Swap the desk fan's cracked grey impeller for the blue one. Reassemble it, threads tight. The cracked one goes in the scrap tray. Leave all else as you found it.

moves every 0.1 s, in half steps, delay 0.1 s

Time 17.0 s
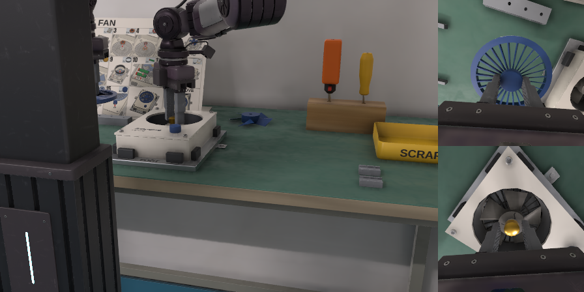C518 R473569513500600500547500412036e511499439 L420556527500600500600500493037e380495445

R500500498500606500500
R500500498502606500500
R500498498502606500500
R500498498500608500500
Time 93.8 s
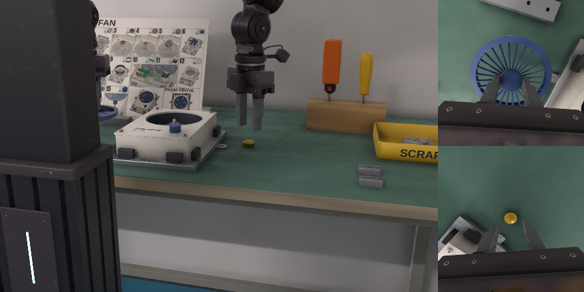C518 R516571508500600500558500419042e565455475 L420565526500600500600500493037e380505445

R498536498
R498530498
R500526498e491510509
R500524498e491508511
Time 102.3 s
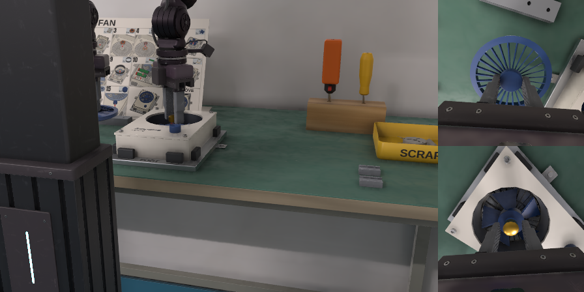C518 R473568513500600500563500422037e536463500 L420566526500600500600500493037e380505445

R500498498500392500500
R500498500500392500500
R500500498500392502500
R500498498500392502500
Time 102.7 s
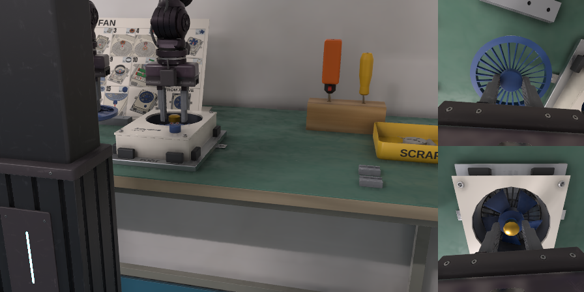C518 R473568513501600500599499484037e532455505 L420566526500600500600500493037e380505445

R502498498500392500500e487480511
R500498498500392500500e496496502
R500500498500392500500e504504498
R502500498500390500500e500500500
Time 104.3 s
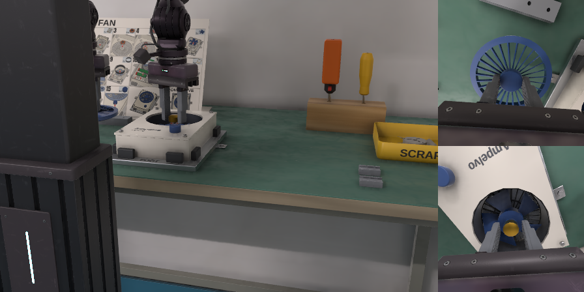C518 R473568513500600500419500559037e526446510 L420566526500600500600500493037e380505445

hold
hold
R500498498
R500498498500508500500
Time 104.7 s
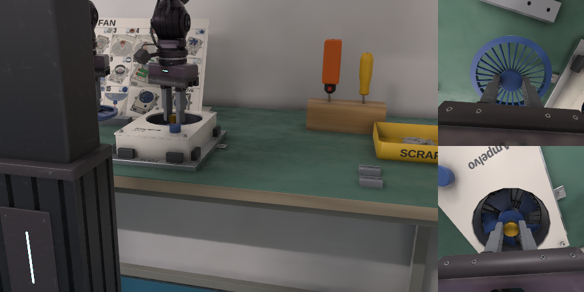C518 R473568513500600500419500559025e526446510 L420566526500600500600500493037e380505445

R500498498500546500500
R500498498500588500500
R500498498500606500500
R500498498502608500500
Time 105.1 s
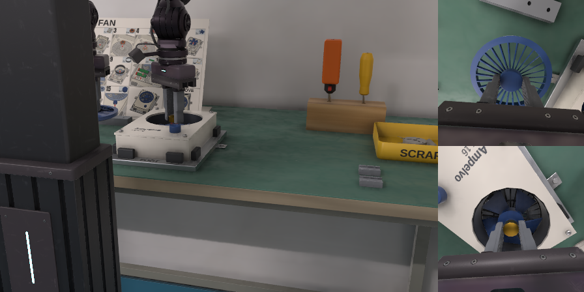C518 R473568513500600500436500577025e529450509 L420566526500600500600500493037e380505445

R500498498502608500500
R500498498500608500500
R500498498500608500500
R500498498502608500500
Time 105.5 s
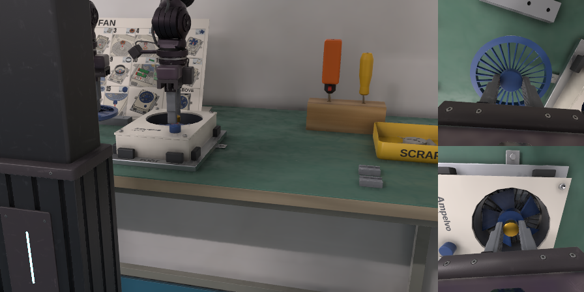C518 R473568513500600500524500597025e534458504 L420566526500600500600500493037e380505445

R500498498502608500500
R500498498500608500500
R500498498500608500500
R500498496502608500500
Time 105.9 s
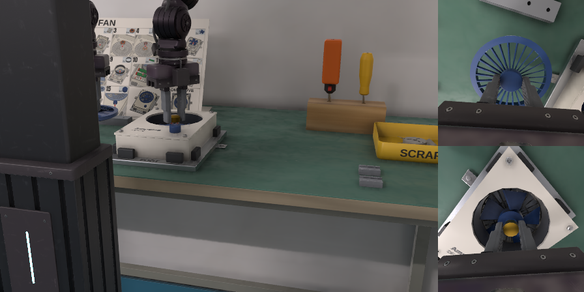C518 R473568513500600500582500557025e538466498 L420566526500600500600500493037e380505445

R498498496500608500500
R500498496500608500500
R498498496500610500500
R498498496500610500500e499522484
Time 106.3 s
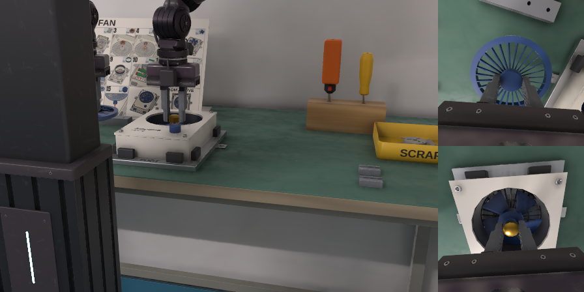C518 R473568513500600500595500468025e539473492 L420566526500600500600500493037e380505445

R498498496500608500500
R498498496500608500500
R498498496500608500500
R498498498500608500500e497510492
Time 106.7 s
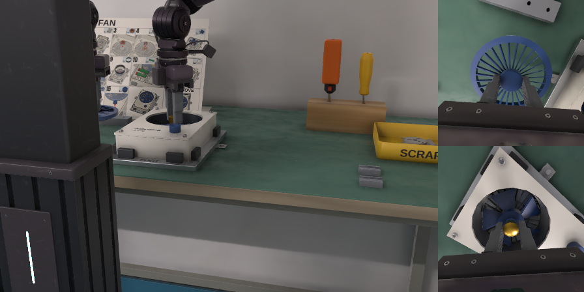C518 R473568513500600500539500408025e540478488 L420566526500600500600500493037e380505445

R498498498500608500500e498500502
R498498498500608500500e498498504
R498498498500608500500e498502500
R498498498500608500500e498500500
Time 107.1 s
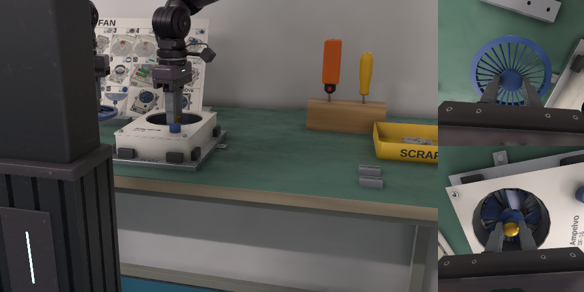C518 R473569513500600500458500409025e539480487 L420566526500600500600500493037e380505445

R498498498500608500500e500498502
R498498498500608500500e500500500
R498498498500608500500
R500498498500602500512
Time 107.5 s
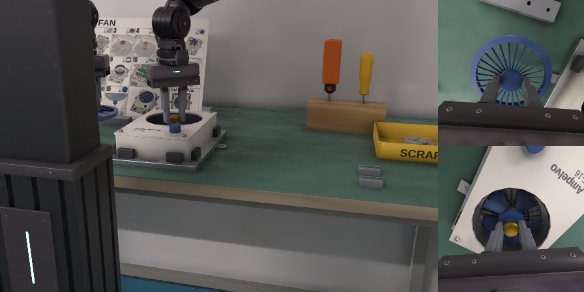C518 R473569513500600500405500469025e539480486 L420566526500600500600500493037e380505445

R500498498500564502500
hold
R500498498500502500500
hold
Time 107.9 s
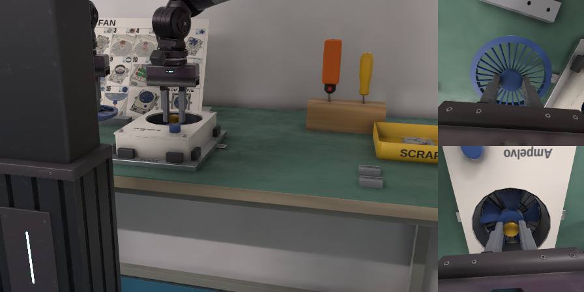C518 R473569513500600500402500518025e539483483 L420565526500600500600500493037e380505445

hold
hold
hold
R500500498500454500500e503486514
R500500498500408500500
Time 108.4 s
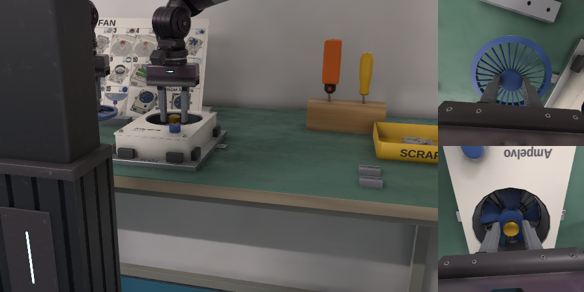C518 R473568513500600500402500517037e539483483 L420566526500600500600500493037e380505445

R500498500500392500500
R500498498500392500500
R500498498500392500500e502470526
R500498498500392500500
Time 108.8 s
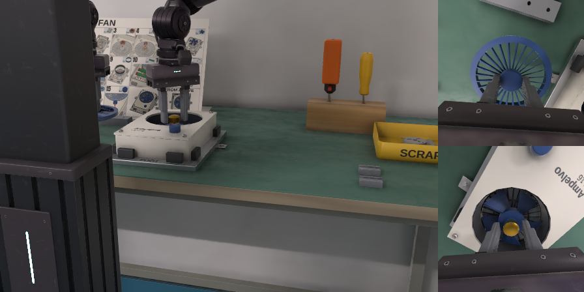C518 R473569513500600500417500445037e539478488 L420566526500600500600500493037e380505445

R500498498500392500500
R500500498500392500500
R500500498500392500500e496468526
R500498498500392500500
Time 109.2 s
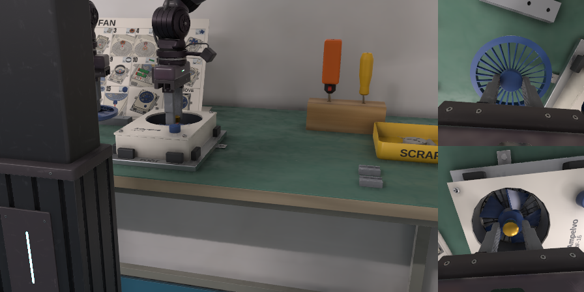C518 R473569513500600500485500401037e539472493 L420566526500600500600500493037e380505445

R500498498500392500500
R500498498500392500500
R500498498500392502500e490464525
R500498498500392502500
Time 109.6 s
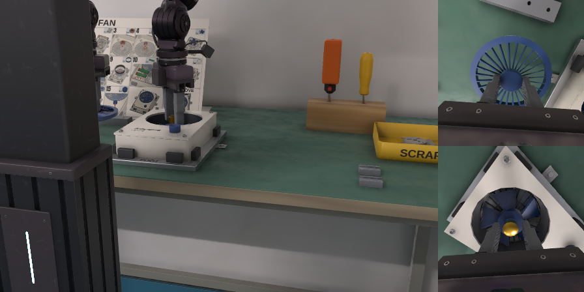C518 R473569513501600500563500422037e537466499 L420566526500600500600500493037e380505445

R500498498500392500500
R500498498500392500500
R500498500500392500500
R500500498502392500500e476462524
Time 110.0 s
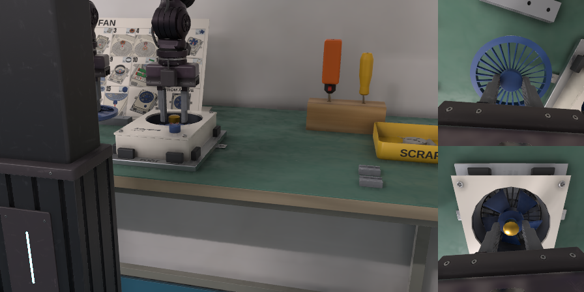C518 R473568513500600500600500494037e534458504 L420566526500600500600500493037e380505445

R500500498500392500500
R500498498500392500500e489480511
R500498498500392500500e502500500
R502498496500392500500e502504498
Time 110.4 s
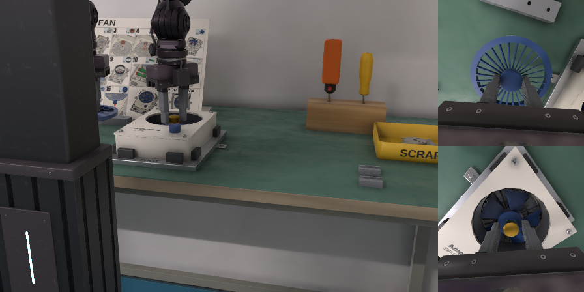C518 R473569513500600500578500562037e530451508 L420566526500600500600500493037e380505445

R502498498500392500500e500498500
R500500498500392500500e500500500
R500500498500392500500e504504498
R500498498500392500500
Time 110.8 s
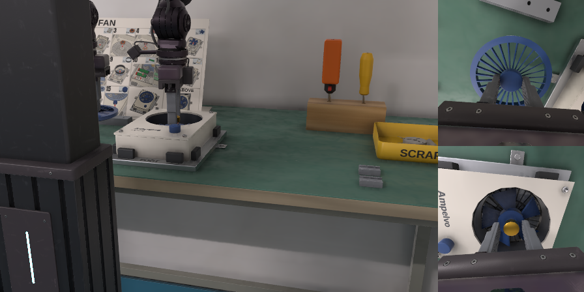C518 R473569513500600500496500600037e530451508 L420566526500600500600500493037e380505445

R500498498500390500500
R498500500500398500500
R500500500500438500500
R502498498500480500500
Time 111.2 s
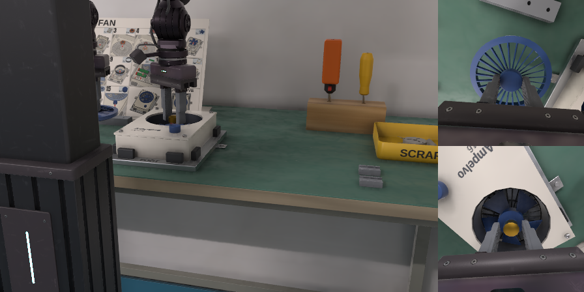C518 R473569513500600500425500566037e526446510 L420566526500600500600500493037e380505445

hold
R502498498500500500463
hold
hold
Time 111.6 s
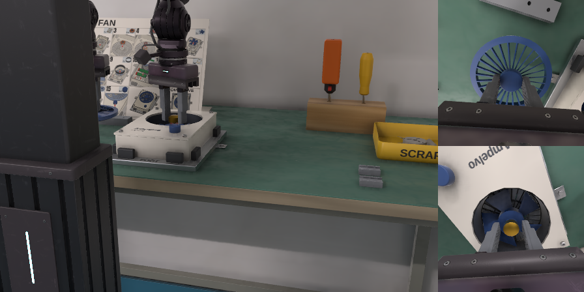C518 R473568513500600500419500559037e525445511 L420566526500600500600500493037e380505445

hold
hold
hold
R500500498500508500500
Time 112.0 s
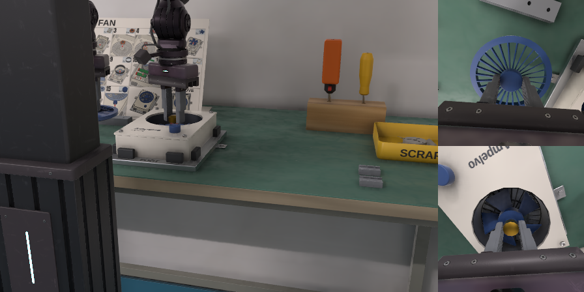C518 R473568513500600500419500559026e525445511 L420566526500600500600500493037e380505445

R500500498500548500500
R500500498500588500500
R500500498500604500500
R500500498500608500500
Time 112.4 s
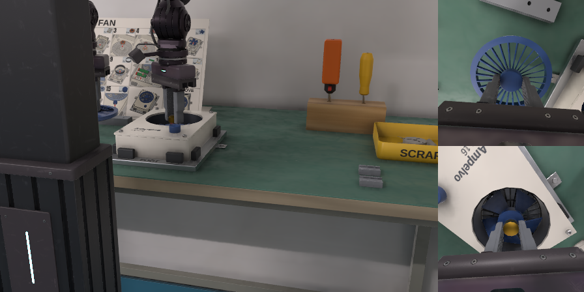C518 R473568513500600500444500583025e528449509 L420566526500600500600500493037e380505445

R500500498500610500500
R498500498500608500500
R498500498500608500500
R500500498500608500500
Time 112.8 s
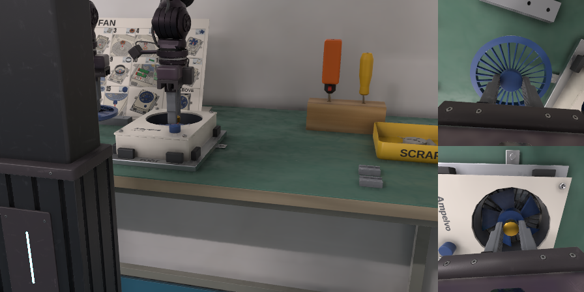C518 R473568513500600500514500599025e534457504 L420566526500600500600500493037e380505445

R500500498500608500500
R500500498500608500500
R500500498502608500500
R500500498500608500500
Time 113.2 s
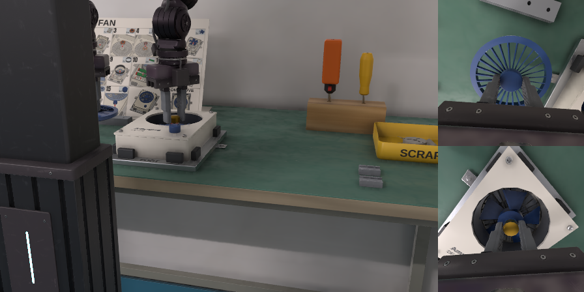C518 R473569513500600500588500548025e537465499 L420566526500600500600500493037e380505445

R500500498500608500500
R500500498500608500500
R500500498500608500500
R500500498500610500500
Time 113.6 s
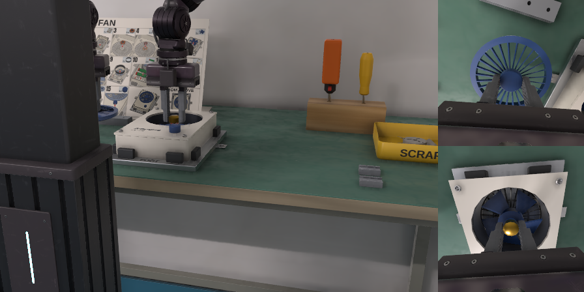C518 R473569513500600500595500468025e539472493 L420566526500600500600500493037e380505445

R498500498500608500500
R498500498500608500500
R498500496500608500500
R500500496500608500500e497516486
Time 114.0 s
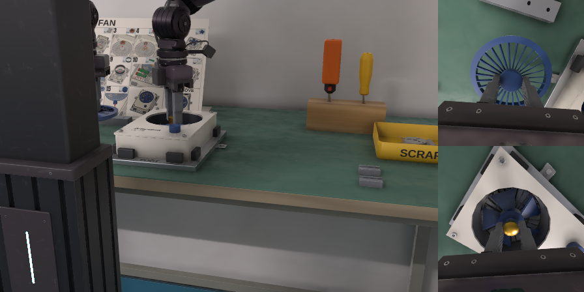C518 R473569513500600500539500408025e539479488 L420566526500600500600500493037e380505445

R500500496500610500500e500502498
R500500498500608500500e500496504
R500500498500608500500e498502500
R500500498500608500500e498502498
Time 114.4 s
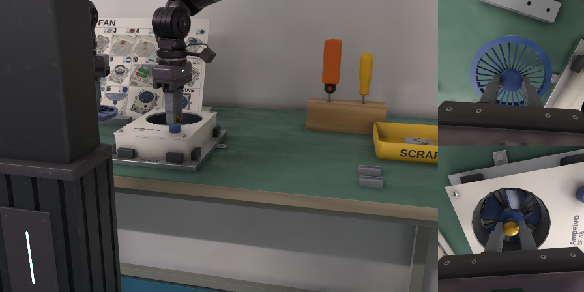C518 R473569513500600500459500409025e539481486 L420566526500600500600500493037e380505445

R500500498500608500500e500502498
R500500498500608500500e500498502
R500500498500608500500e500504496
R500500498500602500511
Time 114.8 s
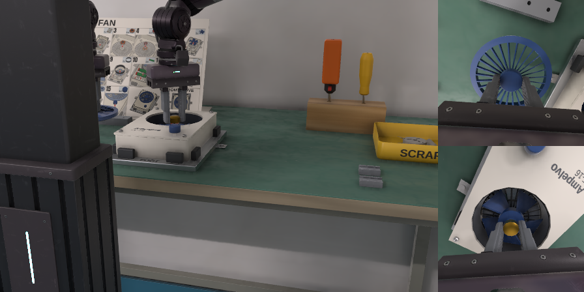C518 R473569513500600500405500469025e539481486 L420566526500600500600500493037e380505445

R500500498500564500500
hold
R500500498500502500500
hold
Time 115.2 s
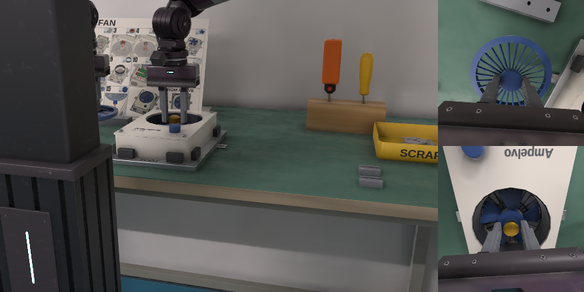C518 R473569513500600500402500517033e539483483 L420566526500600500600500493037e380505445

hold
R500498498500454500500
R500498498500408500500e504476524
R498498498500392500500
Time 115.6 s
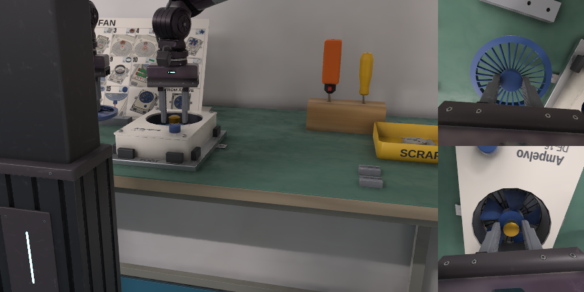C518 R473569513500600500400500493036e539483484 L420566526500600500600500493037e380505445

R498498498500392500500
R500498498500392500500
R502500498500392500500e502468526
R500500498500392500500
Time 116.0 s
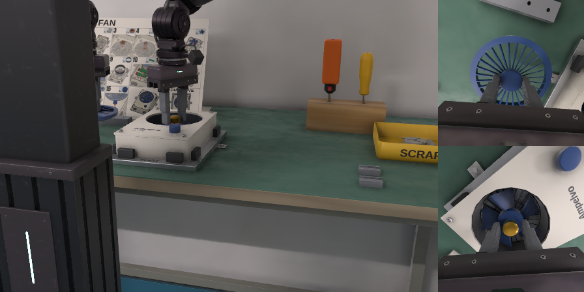C518 R473569513500600500437500422036e539477489 L420566526500600500600500493037e380505445

R500498498500392500500
R500498498500392500500
R500498500500390500500e494468525
R500498498500392500500
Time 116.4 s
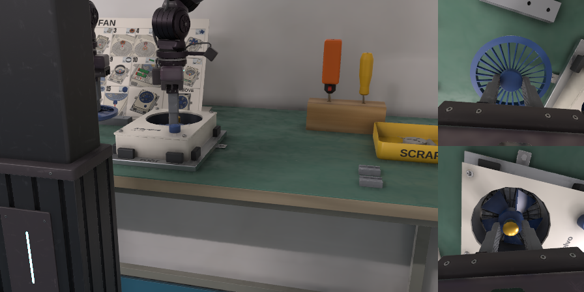C518 R473569513500600500516500401036e538471495 L420566526500600500600500493037e380505445

R500498498500392500500
R500500498500392500500e490466525
R500498498500392500500
R500498498500392500500
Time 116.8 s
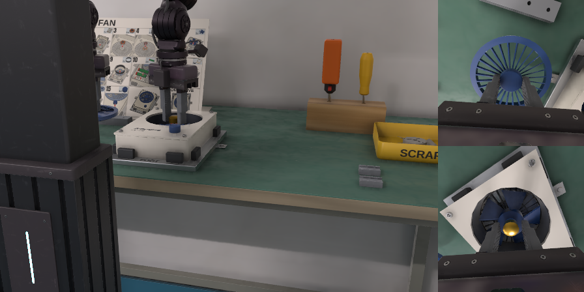C518 R473569513501600500584500445036e536463500 L420566526500600500600500493037e380505445

R500498498500392502500e484462523
R500498498500392502500
R500498498500392500500
R500500498500392500500e483476515
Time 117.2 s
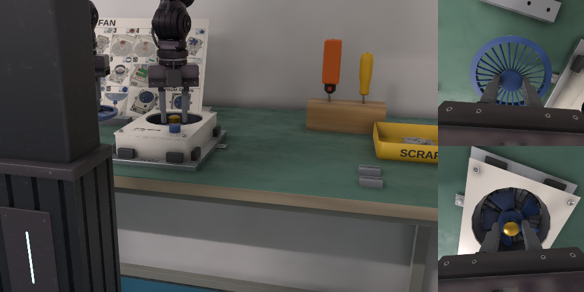C518 R473569513500600500597500525036e533455505 L420566526500600500600500493037e380505445

R500498498500392500500e490490507
R500498498502390500500e498496502
R502498498502392500500e502498500
R502500498500392500500e502502498
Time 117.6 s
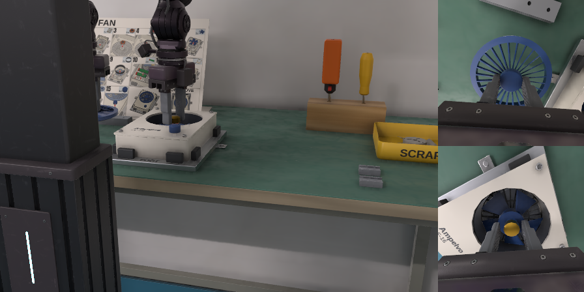C518 R473569513500600500555500583036e530452507 L420566526500600500600500493037e380505445

R500500498500392500500e498500500
R500500498500392500500e498502500
R500498498500390500500
R500498498500392500500
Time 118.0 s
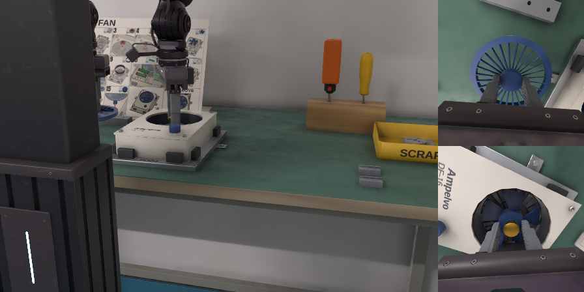C518 R473569513500600500476500597036e530452507 L420566526500600500600500493037e380505445

R498498498500400500500
R500498498500438500500
R502498498500478500500
hold
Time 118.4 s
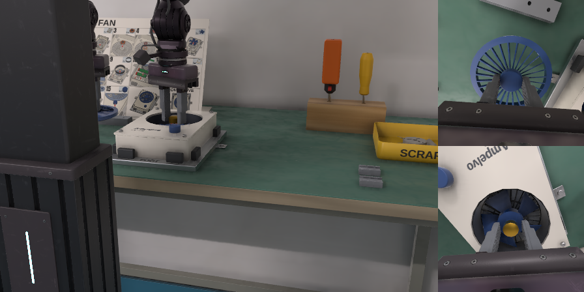C518 R473569513500600500419500559036e525446511 L420566526500600500600500493037e380505445

R500500498500502500463
hold
hold
hold
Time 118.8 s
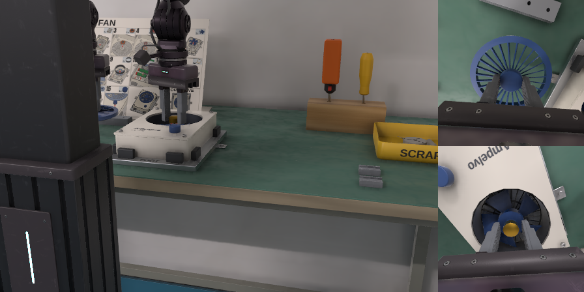C518 R473569513500600500419500559036e525446511 L420566526500600500600500493037e380505445

hold
hold
R500498500500508500500
R500498500500546500500
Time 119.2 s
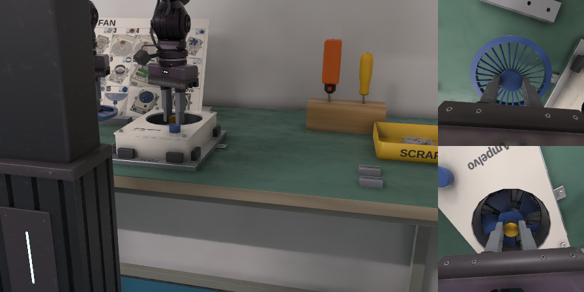C518 R473569513500600500420500560025e525446511 L420566526500600500600500493037e380505445

R500500498500586500500
R502500498500604500500
R502500498500608500500
R500500496500608500500
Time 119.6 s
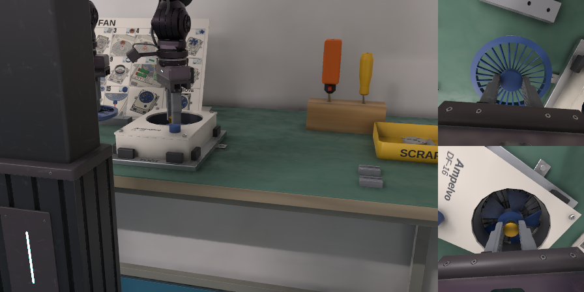C518 R473569513500600500472500596025e530451508 L420566526500600500600500493037e380505445

R500498496500608500500
R500498496500608500500
R500498496500608500500
R500500496500608500500
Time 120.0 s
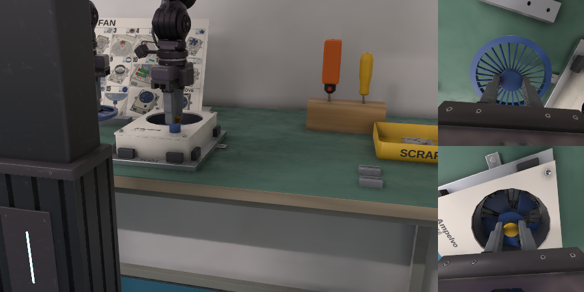C518 R473569513500600500552500585025e535459503 L420566526500600500600500493037e380505445

R500500496500610500500
R500500496500610500500
R500500496500608500500
R500500494500608500500
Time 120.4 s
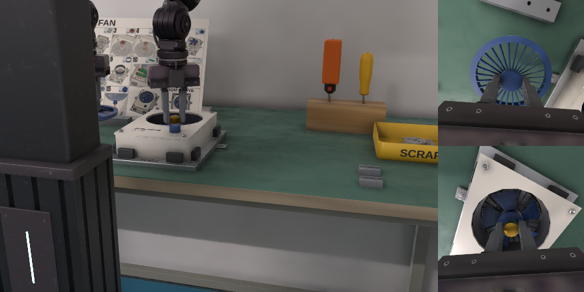C518 R473569513500600500598500518025e538467497 L420566526500600500600500493037e380505445

R498500494500608500500
R498500494500608500500
R498500496500608500500e500526480
R498500496500608500500
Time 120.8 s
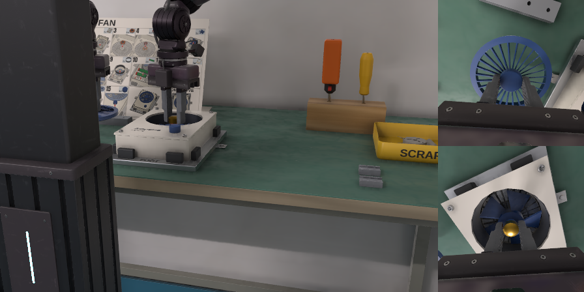C518 R473569513500600500580500440025e539474491 L420566526500600500600500493037e380505445

R498500496500608500500
R498500496500608500500
R498500496500608500500e496522480
R498500496500608500500e500506494
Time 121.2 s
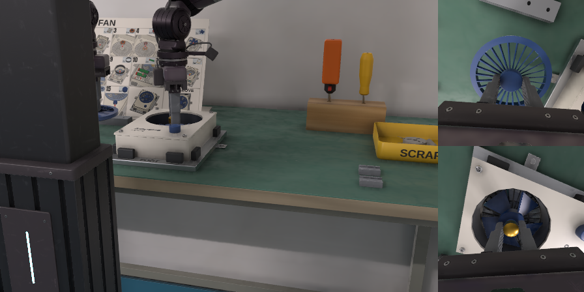C518 R473569513500600500509500400025e539480486 L420566526500600500600500493037e380505445

R498500498500608500500e500500500
R498500498500608500500e500500502
R498500498500610500500e500504498
R498500498500608500500e500502500
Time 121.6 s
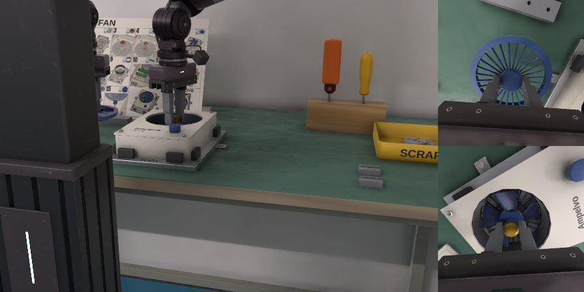C518 R473569513500600500433500426025e539481485 L420566526500600500600500493037e380505445

R498500500500608500500e500498502
R498500500500608500500e500500500
R498500500502602500511
R500500500502564500500
